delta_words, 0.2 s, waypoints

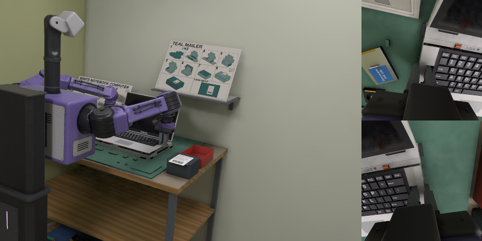R -33 616 1805, -3 100 1, 90 3 -43, 14. L -344 617 1955, 3 100 -1, 90 -3 -44, 14. Base. Camera 1486, 3 26 97, 100 -10 0

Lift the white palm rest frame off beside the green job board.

R right 4 up 9 near 26 tipnear 1 tipright 2 close 14 L left 5 up 8 near 21 tipaway 1 tipleft 2 close 14 B500500500
